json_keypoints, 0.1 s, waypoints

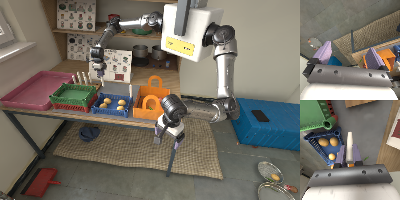R 396 -470 215, 0 0 -100, -81 -59 0, 17. L 550 301 287, 0 0 -100, 0 -100 0, 94. Base. Camera 903 499 813, -58 -51 -63, -68 73 4
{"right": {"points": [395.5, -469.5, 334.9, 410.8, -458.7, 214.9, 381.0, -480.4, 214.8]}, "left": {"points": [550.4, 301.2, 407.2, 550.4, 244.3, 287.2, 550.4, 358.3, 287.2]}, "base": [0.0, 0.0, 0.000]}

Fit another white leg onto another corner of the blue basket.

{"right": {"points": [406.1, -393.4, 344.8, 417.7, -385.2, 224.8, 394.1, -402.0, 224.9]}, "left": {"points": [550.4, 301.3, 407.3, 550.3, 244.4, 287.3, 550.4, 358.4, 287.3]}, "base": [-0.1, 0.0, 0.000]}
